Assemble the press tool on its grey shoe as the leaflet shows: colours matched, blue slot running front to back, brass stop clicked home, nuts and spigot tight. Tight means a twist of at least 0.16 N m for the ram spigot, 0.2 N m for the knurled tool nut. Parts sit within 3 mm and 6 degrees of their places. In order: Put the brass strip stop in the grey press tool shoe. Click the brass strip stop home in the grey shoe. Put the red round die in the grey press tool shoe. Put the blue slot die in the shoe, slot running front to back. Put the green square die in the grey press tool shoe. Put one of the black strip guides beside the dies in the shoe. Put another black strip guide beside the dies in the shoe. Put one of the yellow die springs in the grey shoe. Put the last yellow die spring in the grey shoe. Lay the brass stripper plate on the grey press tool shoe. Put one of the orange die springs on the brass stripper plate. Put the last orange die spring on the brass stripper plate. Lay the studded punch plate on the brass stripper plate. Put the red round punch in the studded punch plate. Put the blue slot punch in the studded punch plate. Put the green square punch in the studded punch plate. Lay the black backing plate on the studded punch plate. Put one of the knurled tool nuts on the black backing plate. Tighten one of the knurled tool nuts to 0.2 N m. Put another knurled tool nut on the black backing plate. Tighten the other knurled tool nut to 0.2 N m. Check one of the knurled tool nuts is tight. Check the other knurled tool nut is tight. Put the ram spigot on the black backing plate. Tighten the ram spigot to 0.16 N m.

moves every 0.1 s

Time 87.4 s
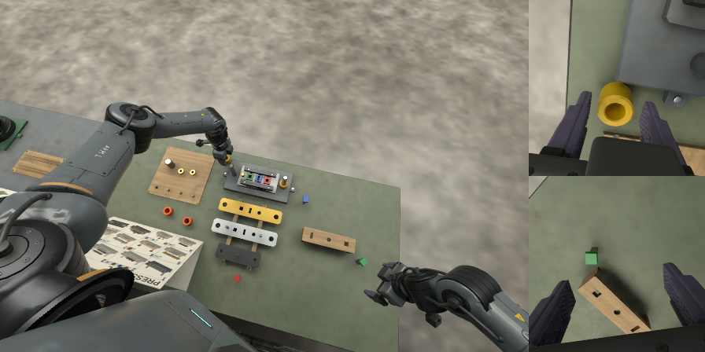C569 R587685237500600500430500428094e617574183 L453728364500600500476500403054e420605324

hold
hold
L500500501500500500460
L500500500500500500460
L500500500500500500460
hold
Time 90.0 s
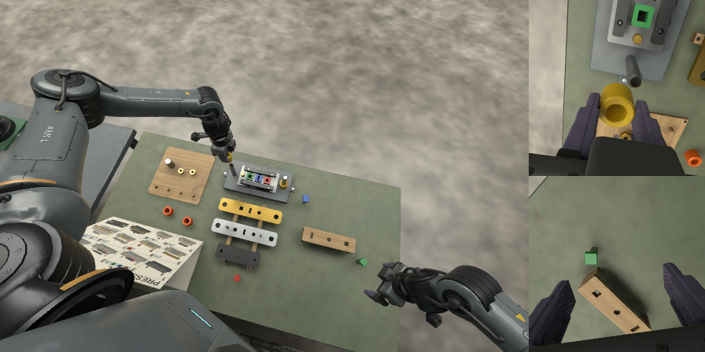C569 R587684237500600500430500428094e617574183 L461693350500600501476501403037e402585327

L512498478e501501500
L506500488
hold
hold
hold
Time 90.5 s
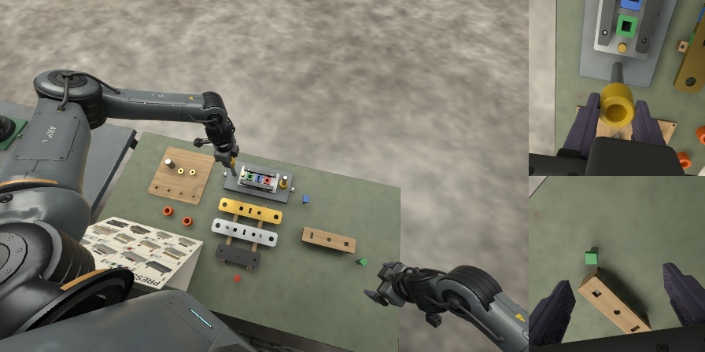C569 R587685237500600500430500428094e617574183 L464692344500600500476500403037e403585327

L500507500
L500514500
L500517500
L500518500
L499526500
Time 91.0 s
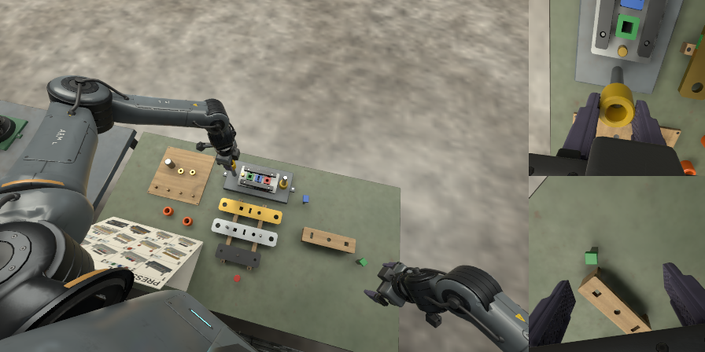C569 R587685237500600500430500428094e617574183 L464701344500600500476500403037e405589327

L500534500
L500539500
L500539500
L499532500e513516497
L500524500e511511498
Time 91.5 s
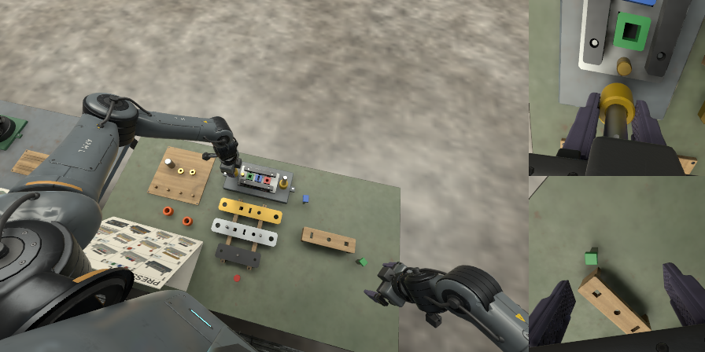C569 R587684237500600500430500428094e617574183 L464719344500600500476500403037e413599325

L500513501
hold
hold
L499500500500500500510
L499500500500500500506
hold
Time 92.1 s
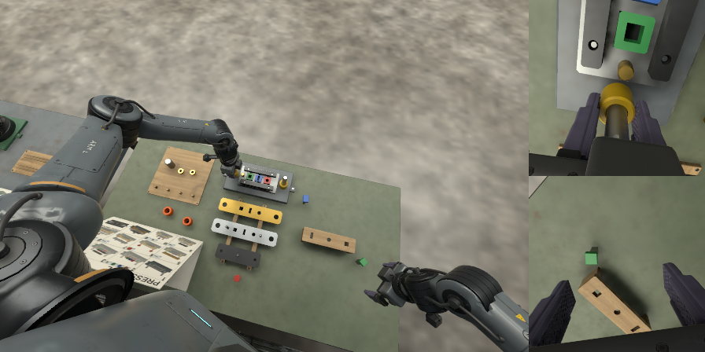C569 R587684237500600500430500428094e617574183 L464722344500600500476500403037e414600325

hold
hold
hold
L500498500
L501488499
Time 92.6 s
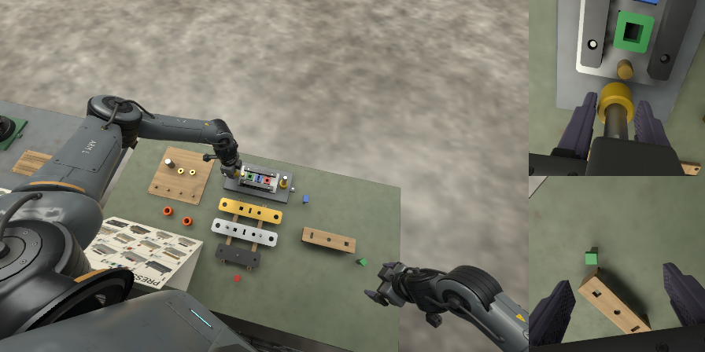C569 R587684237500600500430500428094e617574183 L464721344500600500476500403043e414600325

L504478497500500500529
L516483487
L529494475
L531501463
L525502457e514508499
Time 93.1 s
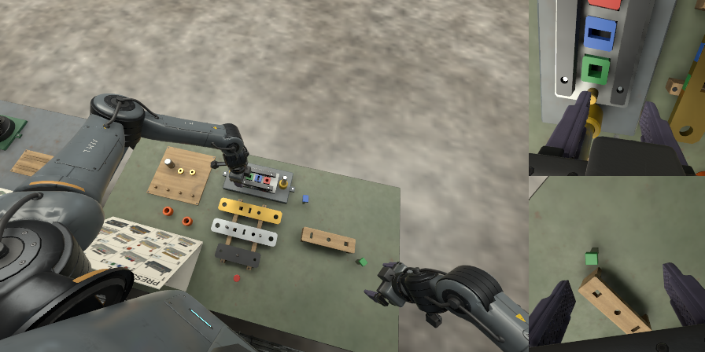C569 R587684237500600500430500428094e617574183 L475716331500600500476500403062e416600326

L516503455500499500500e510507498
L513503454
L511503452
L511503454
L509503463
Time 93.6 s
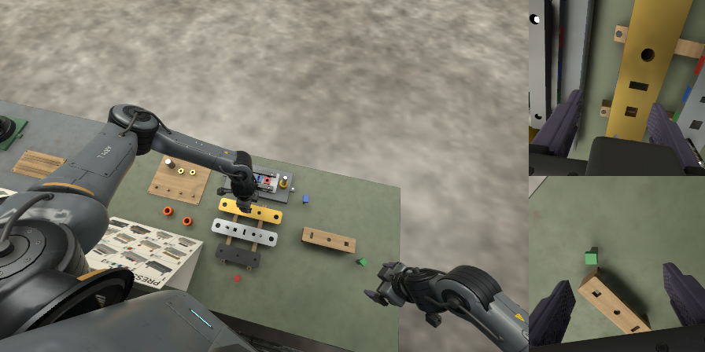C569 R587685237500600500430500428094e617574183 L482718306500600500477500403072e421606324

L507502474
L504501486
hold
hold
hold
L500512501
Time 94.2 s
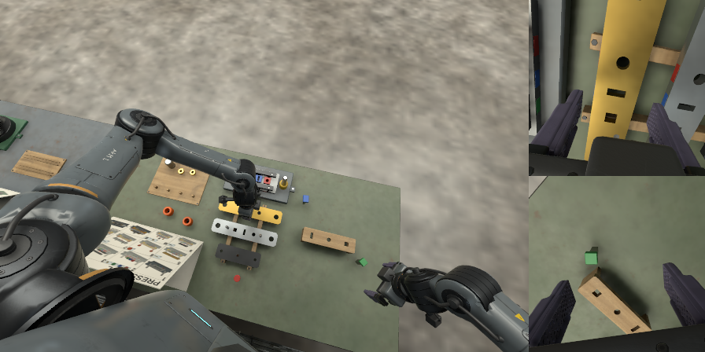C569 R587685237500600500430500428094e617574183 L483718301500600500477500403072e423608322

L500524501499501500500
L499526499e507510495
L499520500e506507496
L500511501
L500504500
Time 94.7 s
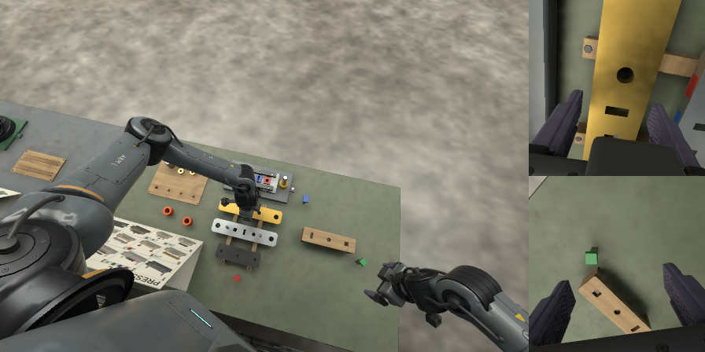C569 R587685237500600500430500428094e617574183 L483729301500600499476499403072e426613320

hold
L500500500501500500460
L500500500501500500460
L500500500500500500460
hold
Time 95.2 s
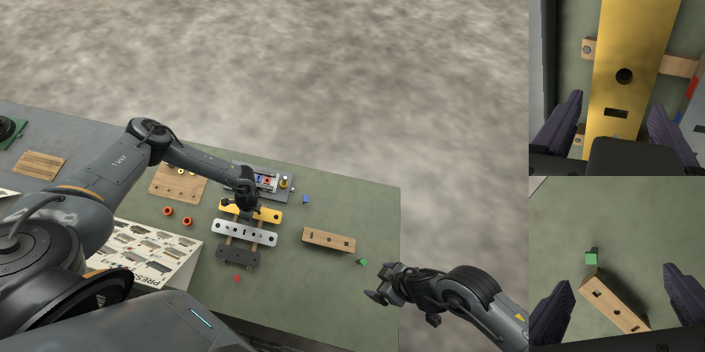C569 R587685237500600500430500428094e617574183 L483729301500600500476500403072e426613320

hold
L500500500500500500460
L500500501500500500490
L500500500500500500490
L500500500500500500490
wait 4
L500486501
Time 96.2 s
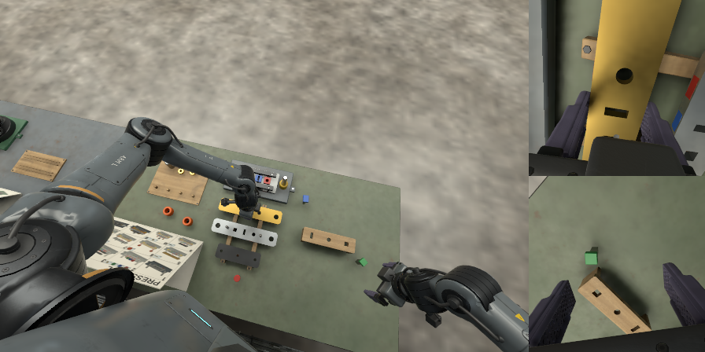C569 R587685237500600500430500428094e617574183 L483729301500600500476500403056e426613320

L501472503
L505461512
L507453521
L508453528e495473514
L509459532e498475512
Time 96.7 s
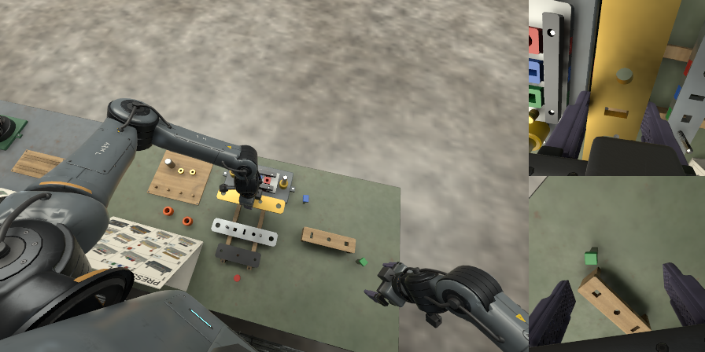C569 R587684237500600500430500428094e617574183 L485708310500600500476500403056e423603325

L510466536e501480509
L511471540e503481508
L511479544e507484507
L511487544e510489505
L509493537e510493503
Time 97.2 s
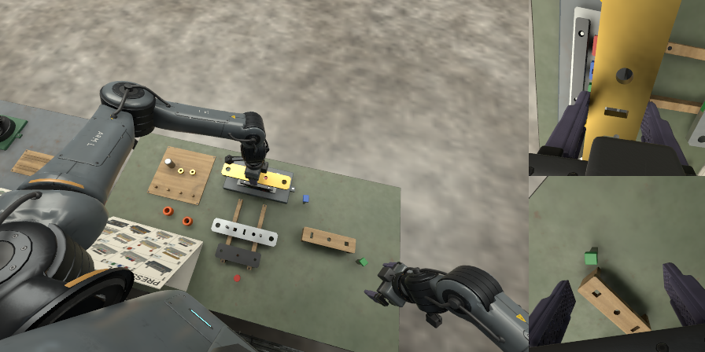C569 R587684237500600500430500428094e617574183 L490698330500600499476499403056e425594329

L507495526e509495502
L504496514
hold
hold
hold
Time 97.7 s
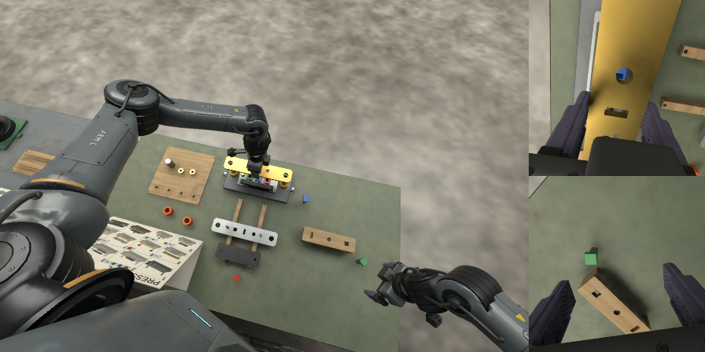C569 R587684237500600500430500428094e617574183 L492698337500600500476500403056e428593330

L500503501
L500510501
L500513500
L501514501
L499523501500500500500
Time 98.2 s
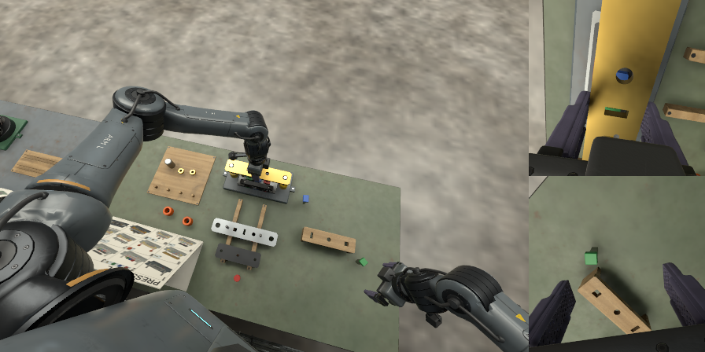C569 R587684237500600500430500428094e617574183 L492706337500600499476500403056e430597328

L500530501
L500528501
L500521501
L500509501
hold
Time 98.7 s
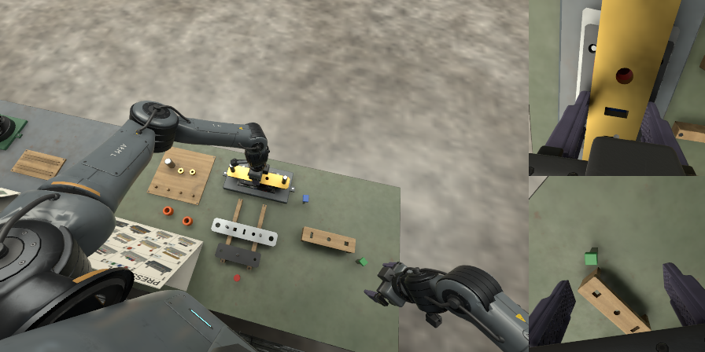C569 R587684237500600500430500428094e617574183 L492719337500600500476500403056e434604325

L500497501
hold
L500500501500500500510
L500500501500500500505
hold
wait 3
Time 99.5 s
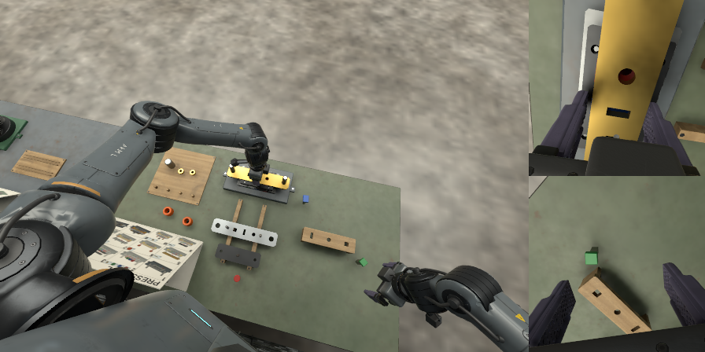C569 R587685237500600500430500428094e617574183 L492719337500600500476500403061e434604325

L499499499
L498488498
L494478496e486485507
L479483487
L465494476500500500493
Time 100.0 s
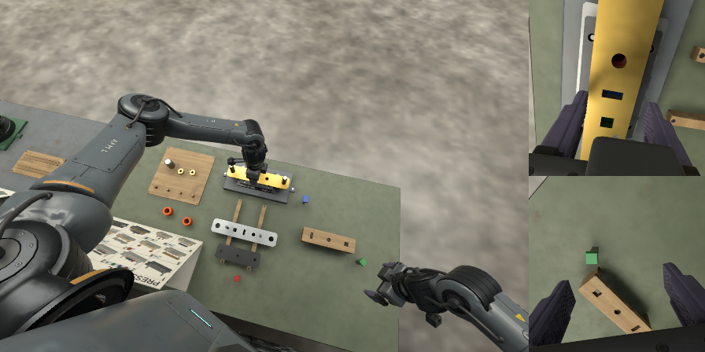C569 R587685237500600501430500428094e617574183 L490713336501600500476500403061e427600327

L457500471
L455501474
L455505478
L455509480e464494492
L454512481
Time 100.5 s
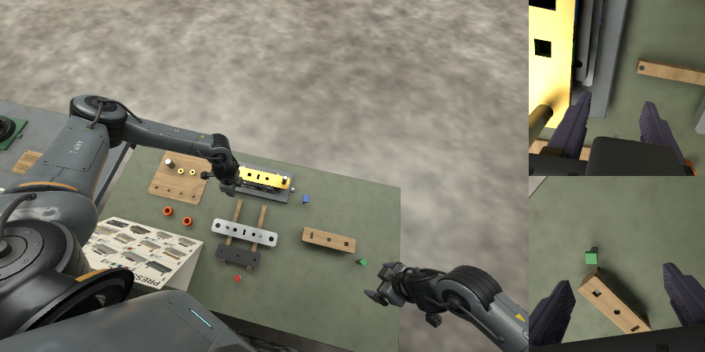C569 R587685237500600500430500428094e617574183 L464715321501600500476500403054e405598324

L454512483
L452510485
L452506486
L451502487
L451501488
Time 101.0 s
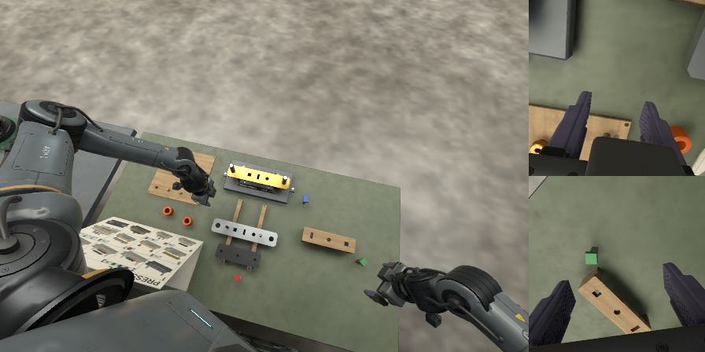C569 R587685237500600500430500428094e617574183 L438719313501600500476500403054e386593316

L451500488
L451500488
L451500488
L451500487
L452500486
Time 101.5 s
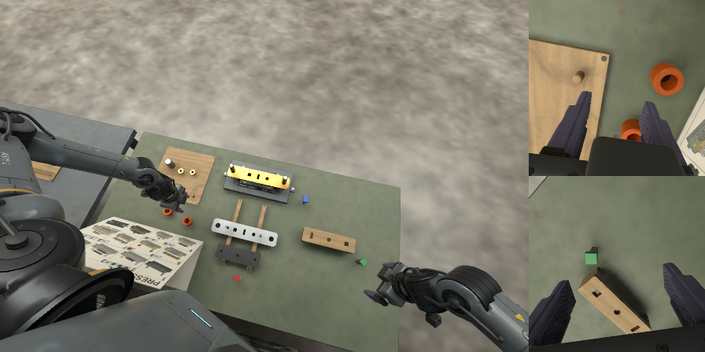C569 R587685237500600500430500428094e617574183 L410719306501600500476500403054e370584306

L454500486
L462500489
L472500491
L486500495
hold
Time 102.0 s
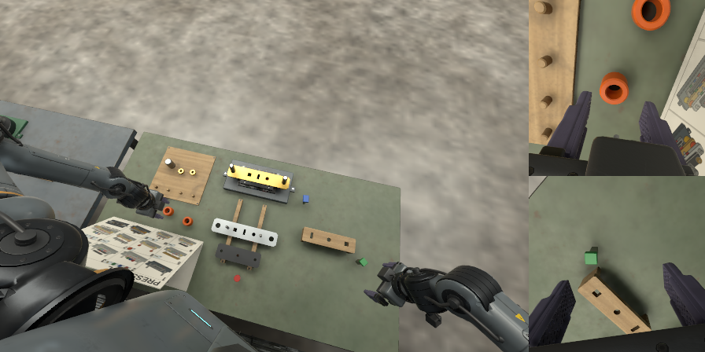C569 R587685237500600500430500428094e617574183 L393719301501600500476500403054e364578301

hold
hold
L501510502
L501520503500500501500
L502523502
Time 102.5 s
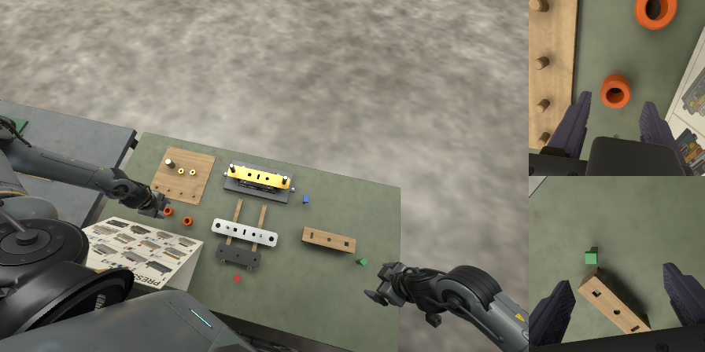C569 R587685237500600500430500428094e617574183 L393722302500600500476500403054e366582302

L501521501e513516510
L500519500
L501516502
L499509500
hold
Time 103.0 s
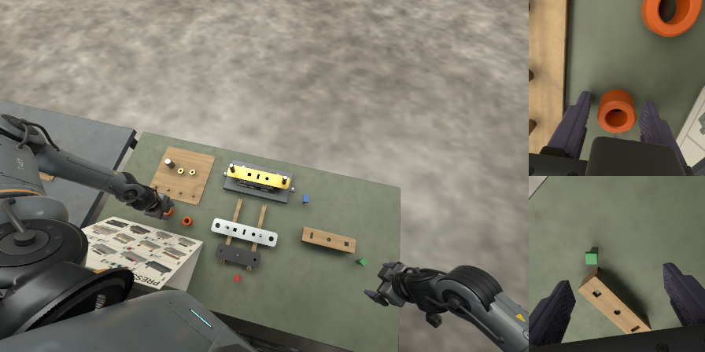C569 R587684237500600500430500428094e617574183 L393732302500600500476500403054e371589306

L500500500
L501500500500500500460
L501500499500500500460
L500500500500500500460
hold
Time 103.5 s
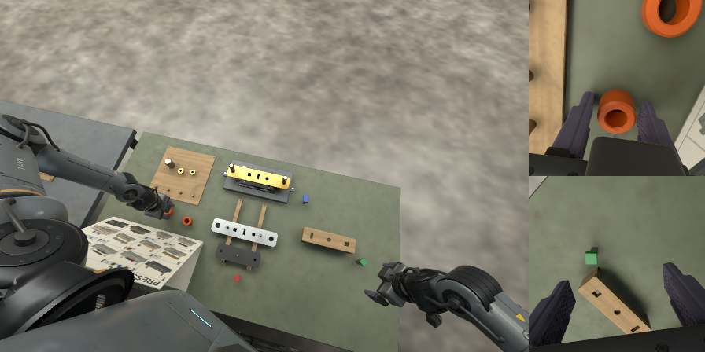C569 R587684237500600500430500428094e617574183 L393732302500600500476500403041e371589306

L500500500500500500460
hold
hold
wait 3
L508491505
L517483510
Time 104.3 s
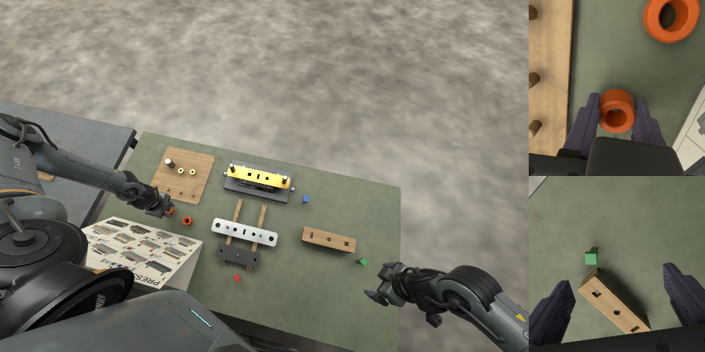C569 R587684237500600500430500428094e617574183 L396730303500600500476500403036e371588306

L529481518
L538484523
L544488526
L545490527
L544491527
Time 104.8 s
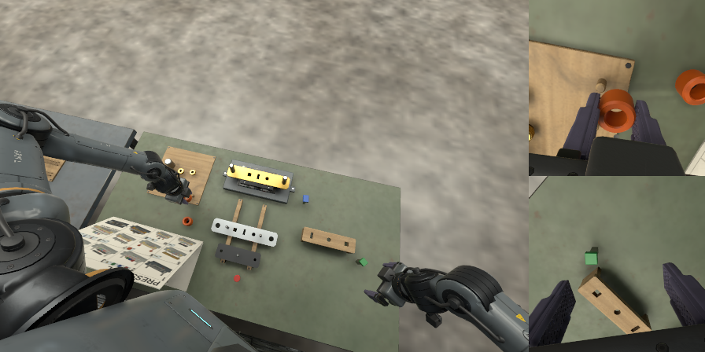C569 R587684237500600500430500428094e617574183 L417722316500600500476500403036e375588310

L544490526e523505517
L542483524
L539475524
L534469521
L533466520
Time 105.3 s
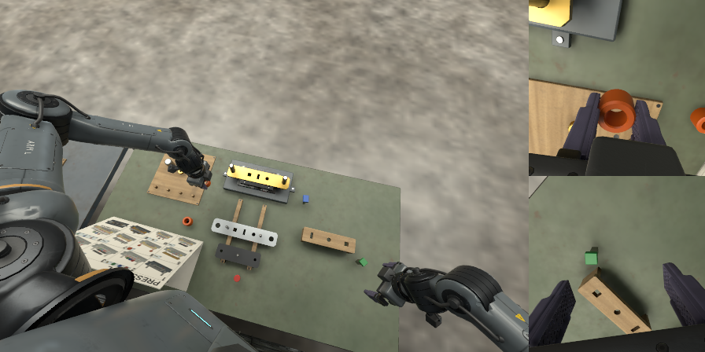C569 R587685237500600500430500428094e617574183 L439710329500600500476500403036e385588318

L534466520
L535469521
L538476523
L540485524e532499516
L535493520e532501514
